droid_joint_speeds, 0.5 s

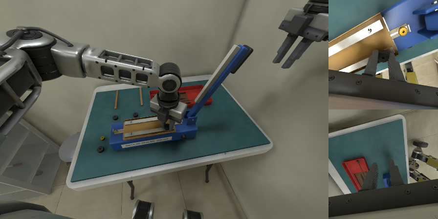R joints 120 38 -112 67 -68 96 -84, 532 -284 323, 0 0 -100, -94 -34 0, 24. L joints 92 23 -104 104 89 -77 62, 395 44 111, 0 0 -100, -33 -94 0, 22. Torso joints 363. Base. Head 9 47. Camera 119 13 496, 67 11 -73, 16 -99 0

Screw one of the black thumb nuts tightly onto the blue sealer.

[0.00, 0.00, 0.00, 0.00, 0.00, -0.01, 0.00, 0.78, -0.02, 0.01, 0.02, 0.00, -0.01, -0.01, -2.14, 1.00, 0.002, 0.000, 0.000, 0.000, 0.00, 0.00]
